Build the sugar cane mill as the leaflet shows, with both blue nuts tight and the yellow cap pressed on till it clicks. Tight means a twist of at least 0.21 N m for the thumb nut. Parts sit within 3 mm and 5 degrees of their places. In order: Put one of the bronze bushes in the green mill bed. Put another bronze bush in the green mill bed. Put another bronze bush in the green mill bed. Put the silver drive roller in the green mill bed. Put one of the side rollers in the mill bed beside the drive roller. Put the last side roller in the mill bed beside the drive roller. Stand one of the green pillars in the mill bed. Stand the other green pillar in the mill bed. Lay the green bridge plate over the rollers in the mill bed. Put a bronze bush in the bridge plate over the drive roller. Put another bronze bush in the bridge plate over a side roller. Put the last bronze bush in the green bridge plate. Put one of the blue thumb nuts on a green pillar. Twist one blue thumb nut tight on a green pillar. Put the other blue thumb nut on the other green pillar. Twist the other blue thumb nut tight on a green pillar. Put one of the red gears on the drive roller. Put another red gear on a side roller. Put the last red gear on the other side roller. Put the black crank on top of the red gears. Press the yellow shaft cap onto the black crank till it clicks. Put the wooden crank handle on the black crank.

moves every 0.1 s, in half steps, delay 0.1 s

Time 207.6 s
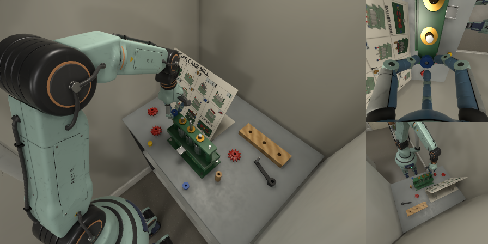C555 R483652374500600500407500463035t500475647i522513647m478513646e449545308

R502510498500404498500t500504500m504497500
R500506500500444498500t500504498i495497497m505497498
R500502500500482500500t500510495i489493493m511494494
Ri489493494
Rt500507497i493495497m506497497
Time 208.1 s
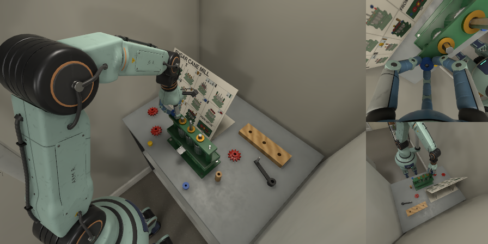C555 R483654374500600500441500419025t500479646i517511646m483510645e450545309

R498498500500514500500t500508497i491494496m508495496
R498500500500552500500i491493495
R500500500500588500500i490494495
R500500500500602500500t500509496
R500500500500606502500t500510495i488494494m509493495
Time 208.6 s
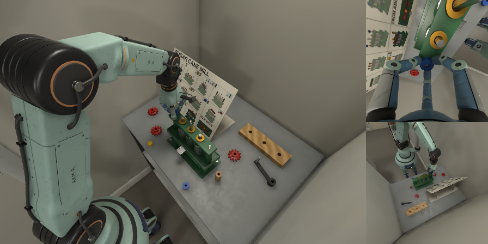C555 R483654374500600500411500454025t500479646i518509646m483510645e450545309

R500500500500606502500t500512495i486493493m511492494
R498498500500604500500t500513494i484492492m512491493
R498498500500604500500t500513494i484491491m513490492
R498500500500604500500i484491492
R500498500500606502500
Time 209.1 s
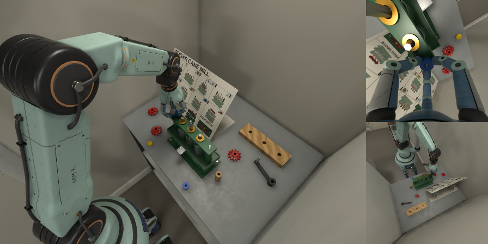C555 R483654374500600500413500549024t500479646i517510645m483510645e450545308

R500498500500604502500t500514494
R498500500500604500500
R498500500500606500500
R498498500500606502500
R498498500500606502500t500513494i486491492m514492493
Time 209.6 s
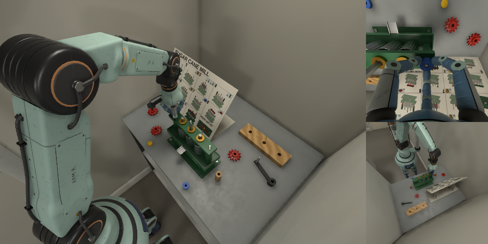C555 R483654374500600500494500600024t500480646i517510646m483509645e450545309

R498500500500604500500
R498500500500606500500
R498498500500606500500
R498498500500604502500
R498500500500604502500
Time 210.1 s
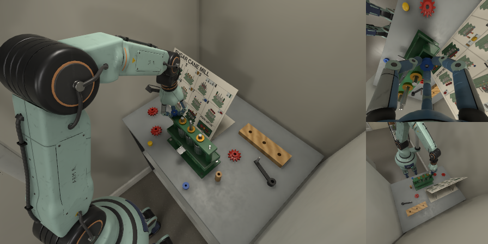C555 R483654374500600500580500560024t500480646i517510646m483510645e450545309

R498500500500604500500
R498498500500604500500
R498498500500606500500t500512495m513490493
R498500500500606500500
R498500500500604500500
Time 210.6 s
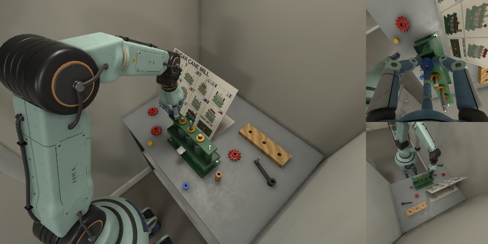C555 R483654374500600500594500466024t500480646i517510646m483511645e450545309

R498498500500606500500
R498498500500604500500t500511495i486491493m511490494
R498500500500606500500
R498500500500604500500
R498500500500604500500
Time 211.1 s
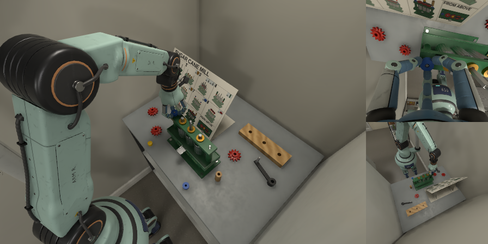C555 R483654374500600500524500403024t500480646i518510646m484510645e450545309

R500500500500592500500t500511495i486492493m509491494
R500498500500552500500i486493493
hold
R500500500500502500500t500509496i489494495m506493496
Rt500508497i491495496m505494497
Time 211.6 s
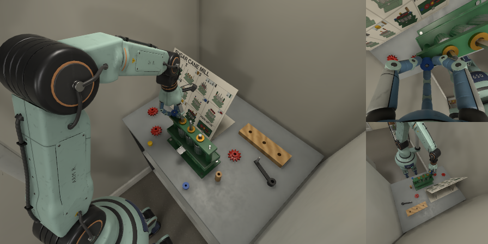C555 R483654374500600500471500404024t500480646i518510646m483510645e450545309

Rt500505498i494496497m504496498
Rt500501499i499499499m501499499
Rt500499500i501501500m499501500
Rt500497500i503502500m497501500
Rm498501500
R500500500
R500498500500486500500
R500494500502444500500
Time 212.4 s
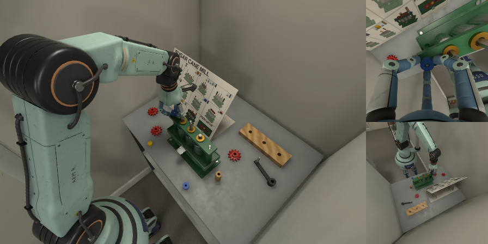C555 R483654374500600500473500404030t500476646i520511646m480511645e450545309

R500490500502406500500
R500488500500390500500
R498490502500388500500t500499500i501500500m499501500
R498494502500388500500i501501500m498501501
R500498500500388498500
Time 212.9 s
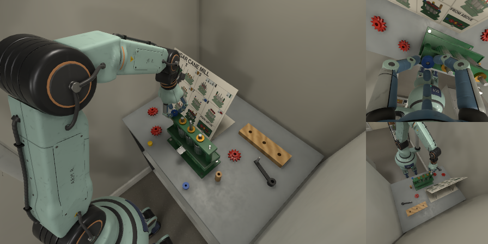C555 R483652374500600500558500419033t500475646i521512646m480512645e449545308

R500500500500388498500
R500500500500388500500t500499500
R500500500500388500500m499501500
R500502500500388500500
R500500500500388500500
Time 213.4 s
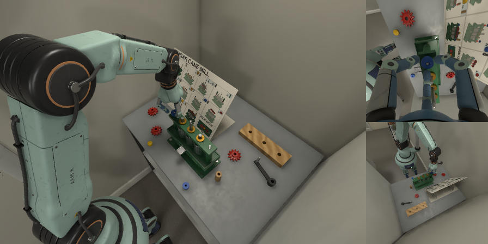C555 R483651374500600500599500511035t500474646i522513646m478513646e449545308

R500500500500388500500
R500500500500386498500
R500500500500388498500
R500500500500388500500
R500500500500388500500
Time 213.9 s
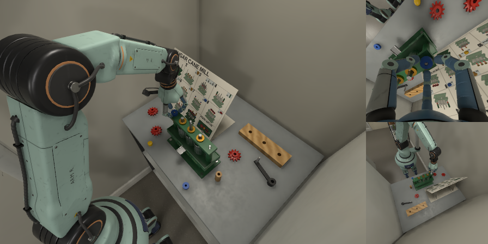C555 R483651374500600500538500592036t500474646i522513646m478513646e449545308

R500500500500388500500
R500500500500388498500
R500500500500388498500
R500500500500388498500
R500500500500388500500
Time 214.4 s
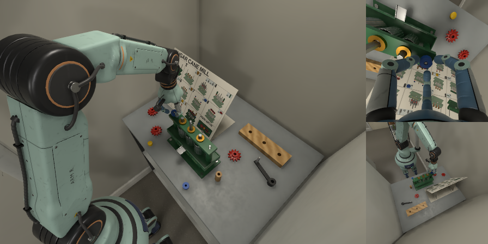C555 R483651374500600500439500579036t500474646i522513646m478513646e449545308

R500500500500386500500
R500500500500388498500
R500502500500388498500
R500506498500388498500
R502510498500388500500t500504500i497498500m504498500
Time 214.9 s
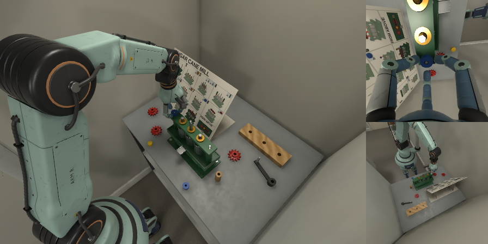C555 R483652374500600500401500485036t500474646i522513646m478513646e449545308

R502512500500386500500
R500510500500402498500t500504500m504498500
R500504500500446498500t500501500m501499500
R500500500502484500500t500507497i491495496m509494496
Rt500514494i482489491m517490491
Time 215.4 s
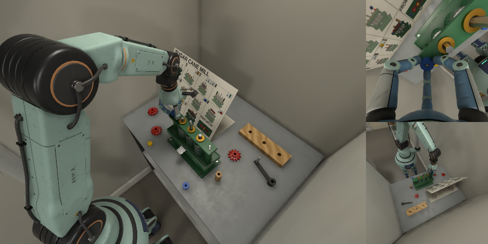C555 R483654374500600500440500420028t500478646i519512646m482511646e450545309

R500500500500500500500t500511495i487492493m513493493
R500500500500512500500t500511495i486491493m513492493
R500500500500552500500i487491493
R500500500500590502500
R500500500500604502500t500512495i486491492m513491493
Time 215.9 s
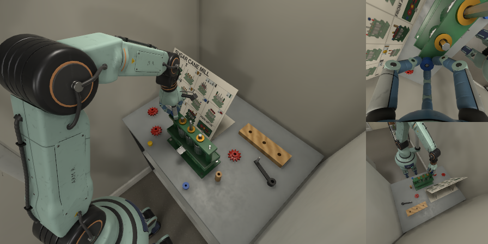C555 R483654374500600501422501438024t500479646i518511645m484510645e450545308

R500500500500606502500t500514494i483490491m515490491
R500500498500606500500t500515493i481489490m517489490
R500500498498604500500
R500500498500604502500i482489490
R500500498500604502500i483489490
